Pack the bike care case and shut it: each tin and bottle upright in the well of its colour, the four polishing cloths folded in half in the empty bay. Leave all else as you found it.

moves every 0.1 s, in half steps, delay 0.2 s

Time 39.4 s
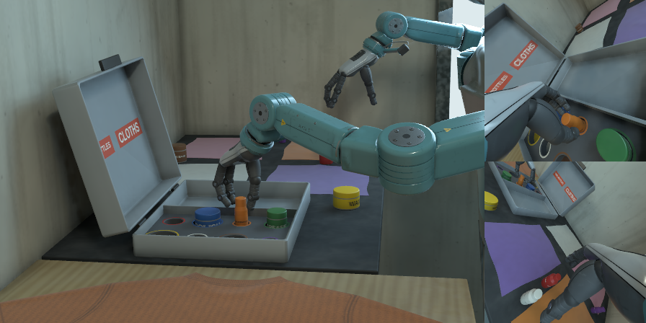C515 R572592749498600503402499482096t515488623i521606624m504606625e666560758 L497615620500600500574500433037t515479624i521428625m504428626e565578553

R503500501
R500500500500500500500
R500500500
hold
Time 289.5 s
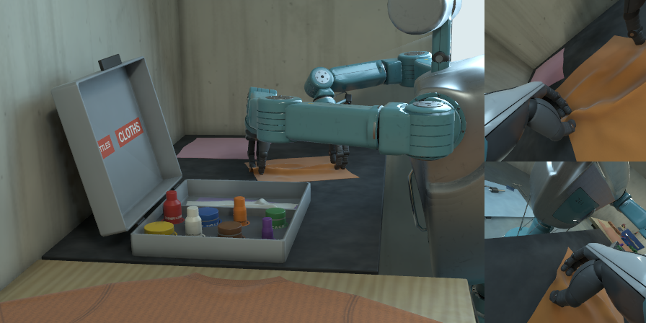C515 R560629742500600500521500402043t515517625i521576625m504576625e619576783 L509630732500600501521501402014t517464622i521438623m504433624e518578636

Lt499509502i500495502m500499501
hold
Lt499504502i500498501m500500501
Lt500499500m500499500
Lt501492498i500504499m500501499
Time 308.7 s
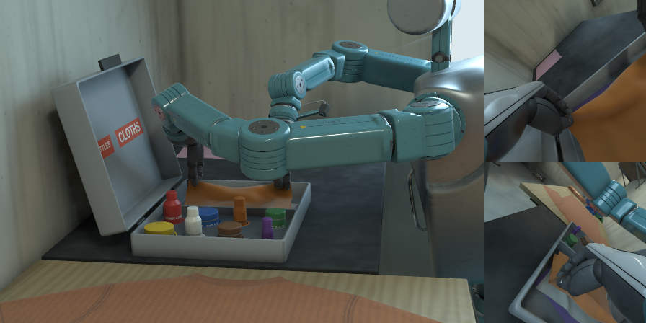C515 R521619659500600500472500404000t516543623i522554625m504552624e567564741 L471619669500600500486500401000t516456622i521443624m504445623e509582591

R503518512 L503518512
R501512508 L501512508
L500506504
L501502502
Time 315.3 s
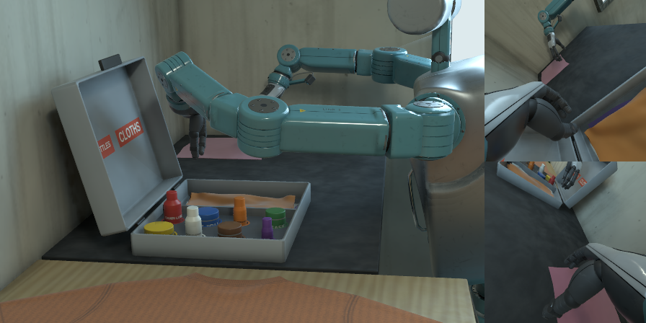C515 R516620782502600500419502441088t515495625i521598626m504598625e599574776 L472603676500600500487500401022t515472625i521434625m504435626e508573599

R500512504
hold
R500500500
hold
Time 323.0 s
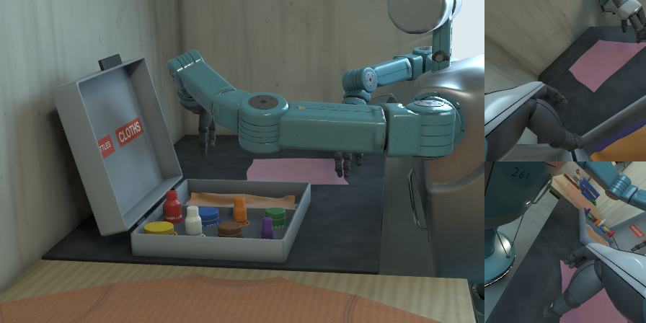C515 R565625717502600501452502412088t515495625i521598626m504599625e629573784 L479603690500600500489500401080t515500625i521405626m504406626e509572608

R494496511501488502500e495492498 L529506551500498500500
R494496513498488501500 L530508553502496499500
R493496516498490501500 L532508552
R491498516500490500500 L529510551500498500500
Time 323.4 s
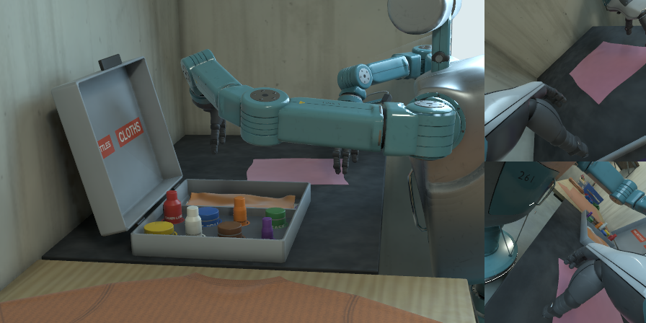C515 R564624720501600501460502408088t515495625i521598626m504599625e628572784 L485604701500600500491500400088t515505625i521402626m504402625e510571615

R491498514500488500500 L529508551
R491498514500488500500 L529508551500498500500
R491498516500490500500 L529510551500496500500
R493500516501490502500 L529512551
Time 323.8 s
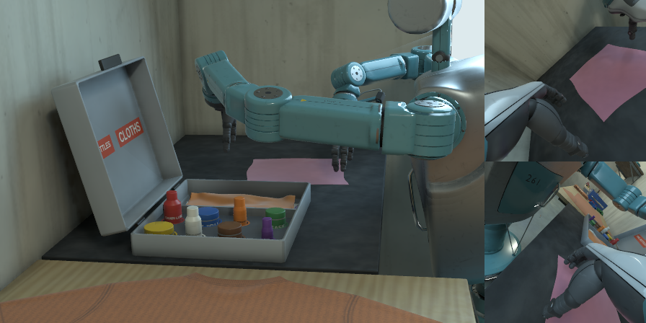C515 R562623723501600501467501405088t515495625i521598626m504599625e627573784 L491606712501600500492500400088t515505625i521402626m504402625e512572624

R493500514498488501500 L528518549
R491500516500488500500 L527524545501498502500
R490500517500490500500 L523530542
R490500517500490500500 L523536540500496500500e515510533
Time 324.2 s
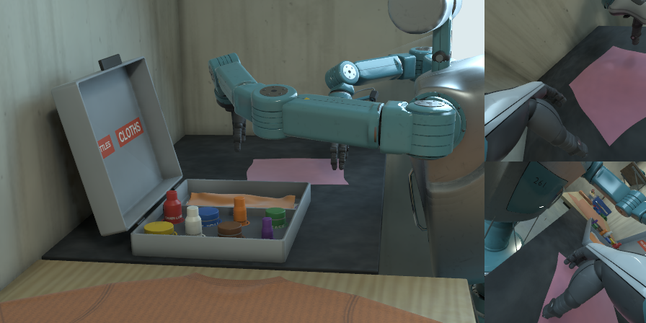C515 R560623726500600501476501403088t515495625i521598626m504599625e625573784 L497610723500600500494500400088t515505625i521402626m504402625e516573633

R491502514500490500500 L523538540e517512532
R491504514500490500500 L523536540502498499500e519514531
R493502514500490500500 L525536540502498499500
R493502514500492500500 L523536536
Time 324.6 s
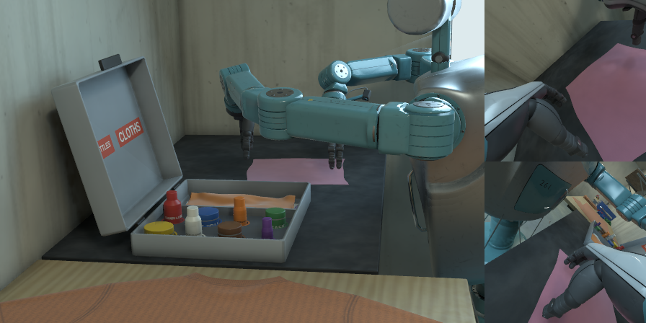C515 R558624730500600500483500401088t515495625i521598626m504599625e623574784 L502618732501600500496500400088t515505625i521402626m504402625e520576640

R494502511502494499500 L516530528
R494502507500494500500 L510518520501498502500
hold
L503502503500500500500
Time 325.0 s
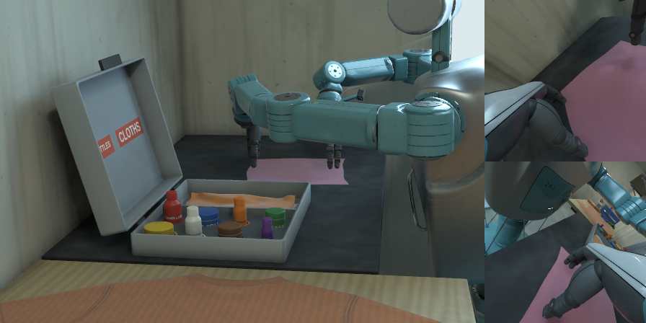C515 R557624732500600500488500401088t515495625i521598626m504599625e621574783 L506624738500600500497500400088t515505625i521402626m504402625e524579646

hold
hold
R503510503 L504512499
R506522504498502501500 L507522497
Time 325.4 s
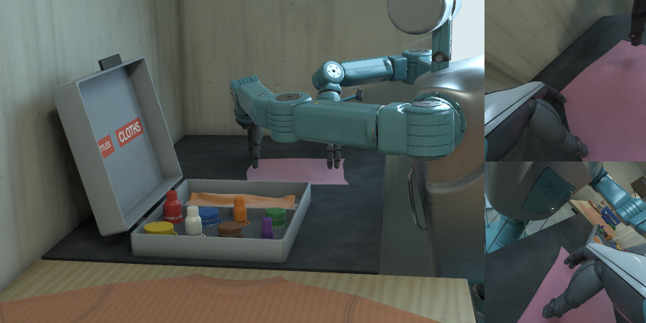C515 R557624732500600500489500401088t515495625i521598626m504599625e621575783 L506624738500600500497500400088t515505625i521402626m504402625e524579646

R505524502 L506524498
R503518501 L502518499
R500514500 L500514500
R498510501 L500510500
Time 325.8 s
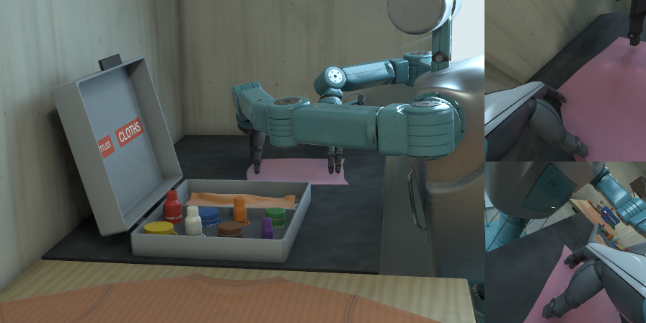C515 R558628732500600499488499401088t515495625i521598626m504599625e623576784 L507628738500600500497500400088t515505625i521402626m504402625e523581645

hold
L500502500m500501500
Lt500496501i500503501m500502501
Lt500492501i500506501m500504500
Rt500502500i500498500m500498500 Lt500488502i500508501m500505500
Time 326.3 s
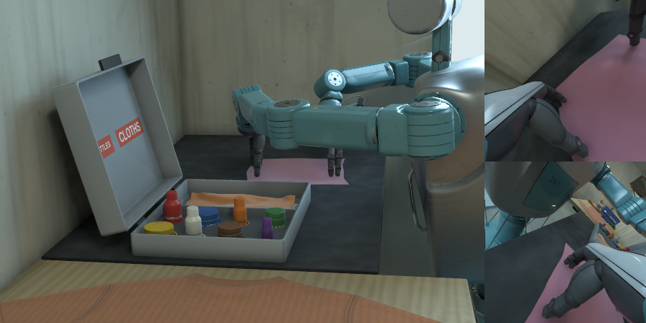C515 R557630732500600499488499401088t515495625i521598626m504599625e622577783 L507630738500600500497500400088t515505625i521402626m504402625e523582645

Rt500506501i500496501 Lt500487501i500508500m500506500
Rt500514502i500491501m500495500 Lt501488500i500507500m500505500
Rt500521501i500487501m500492500 Lt501489500m500504500
R500502500 Lt500494500m500503500
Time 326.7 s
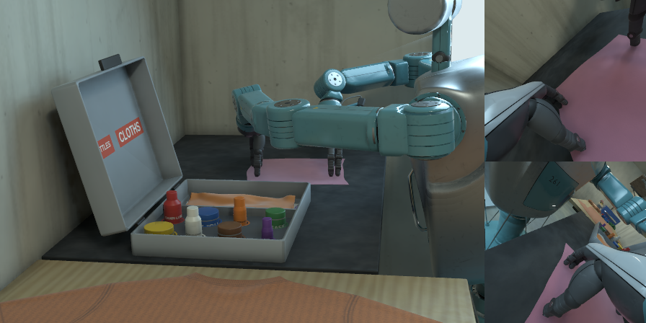C515 R557629732500600499488499401081t515499625i521594626m504597625e622577783 L507629738500600500497500400071t515495626i521411626m504407625e523582645

Rt501515499i500492500m500495500 Lt500497500i500501500
Rt501510499m500496500 Lt500500499i500499499m500500501
Rt501505499i500498499 Lt500506498i500495499m500498500
Rt500499499i500501499m500499500 Lt500503499i500498499m500502500
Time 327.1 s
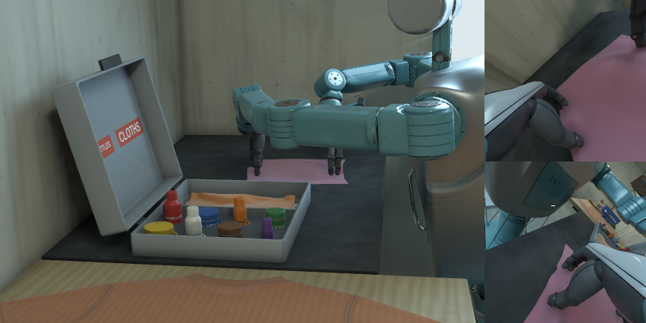C515 R557629733500600500488500401058t515514625i521584627m504589625e622577783 L507629738500600500497500400067t515493626i521412626m504410625e524582645

Rt500492500i500506499m500503500 Lt500497500i500504500m500506500
Rt500488499i500509499m500504500 Lt500503500i500498500m500497500
Rt500487500m500504500
Rt500487499i500504500 L500502500498500501500m500495500
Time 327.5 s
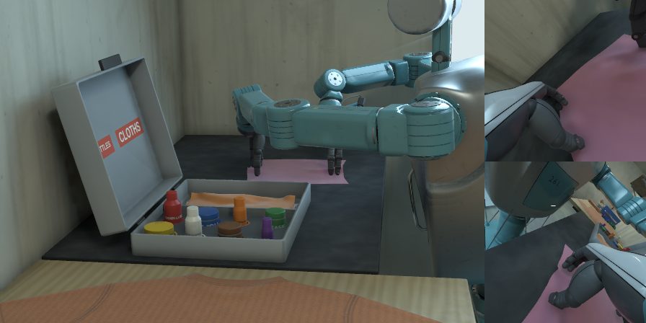C515 R557629732500600500488500401064t515511625i521588625m504590625e622577783 L507629738500600501497501400068t515494625i521412626m504411625e523582645

Rt500491499 Lt500504499m500495500
Rm500502500 Lt500501500m500495501
Rt500503500i500498500m500499500 Lt500498500i500502500m500499501
Rt500509501i500495500m500498500 Lt500495500m500502500
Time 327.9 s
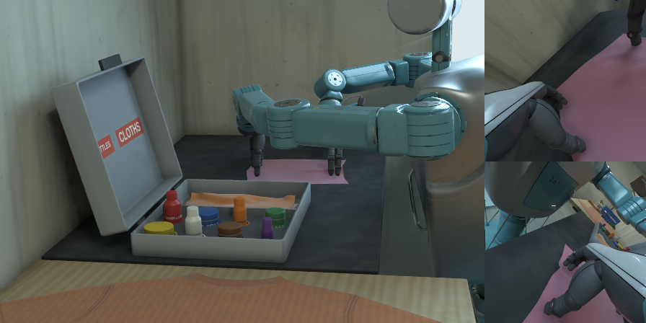C515 R557630732500600499488499401079t515498624i521593625m504591625e622577784 L507630738500600500497500400076t515499624i521408626m504409625e523582645

Rt501517501i500490500m500495500 Lt500498500m500501500
Rt501521500i500487500m500492500 Lt500496500i500502500m500502500
Rt501515500i500492500 Lt500501500i500501500m500500501
Ri500496500m500494500
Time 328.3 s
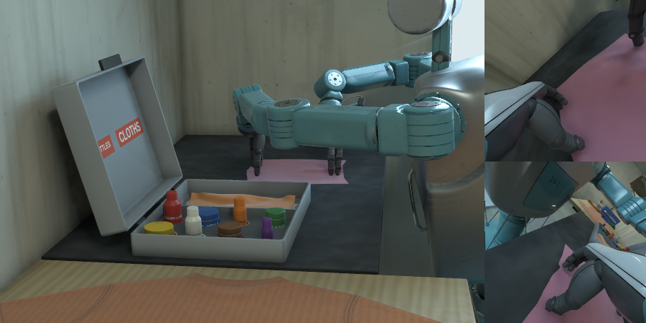C515 R558629733500600500488500401061t515509625i521583625m504587625e622577784 L507629738500600500497500400071t515496624i521410626m504410625e524582645

Rt500505499i500498500m500495500 Lt500499500i500501500m500501500
Rt500501500i500501500m500499500 Lt500495500i500502500
Rt500495500i500506500m500504500 Lt500499500i500501500
Rt500491500i500509500m500508500 Lm500502500
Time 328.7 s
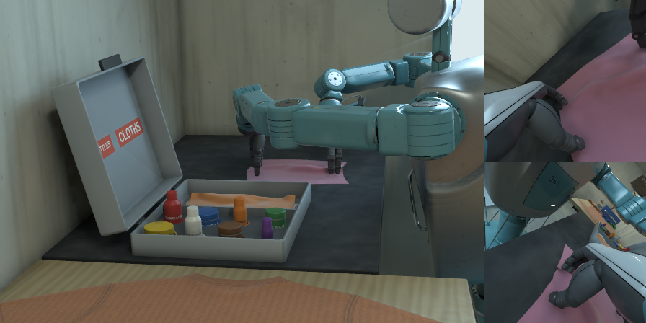C515 R557629733500600500488500401050t516515624i521579625m504580625e622577784 L507629738500600500497500400069t515495624i521411626m504410625e524582645

Rt500490500
Rt500490500
Rt500491500 Lm500503500
hold
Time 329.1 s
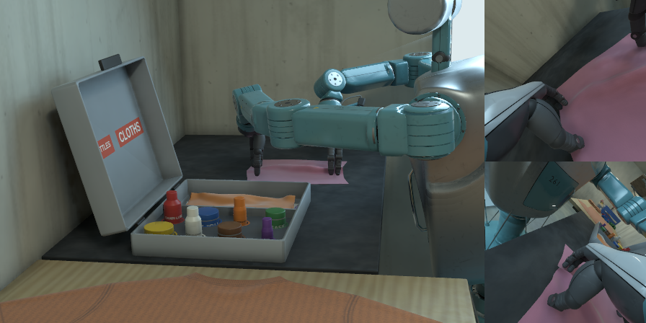C515 R557629732500600500488500401065t515508625i521587625m504588625e622577783 L507629738500600500497500400069t515495624i521412626m504410625e524582645

Rt500497500 Lt500498500i500502500m500504500
Rt500508500i500496500m500498500 Lt500497500m500501500
Rt500517499i500491500m500495500 Lt501491500i500505500m500503500
Rt501523498i500487499m500493499 Lt500499500i500501500m500501500
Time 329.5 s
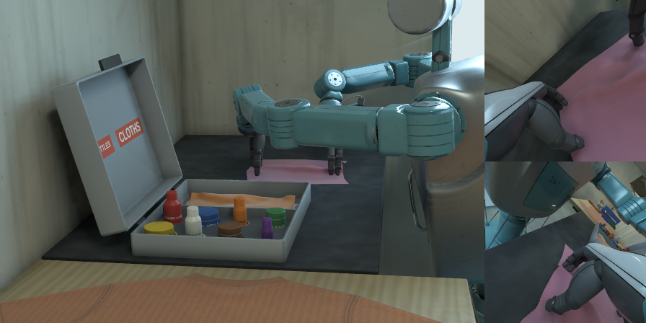C515 R558630732500600500488500401069t515504625i521587625m504588625e622577783 L507630738500600500497500400067t515493624i521413625m504411625e524582645

Rt501521498i500488499m500493499 Lt500494500i500504500m500504500
Ri500491499m500492499 Lt500501500i500501500m500502500
Rt500506499m500492500 Lt500499500m500501500
Rt500501500 Lt500493500i500505500m500503500
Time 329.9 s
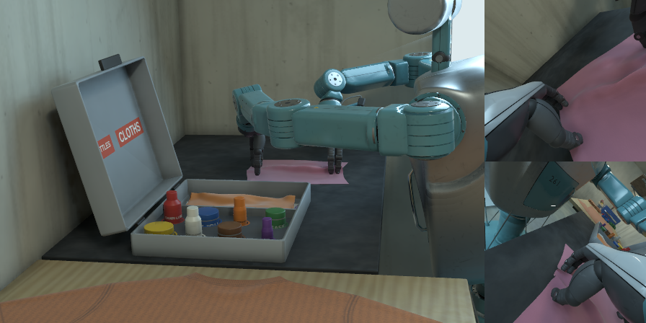C515 R558630733500600500488500401036t516526623i521573625m504579624e622577784 L507630738500600500497500400060t515488624i521416625m504411625e524582645

Rt500498500i500499500 Lt501487499i500508500m500505500
Rt500495501i500502501m500501501 Lt501485498i500510499m500507500
Rt499489502i500507501m500505501 Lt501488498i500510499m500507500
Rt499486502i500510501m500508501 Lt500494499m500506500
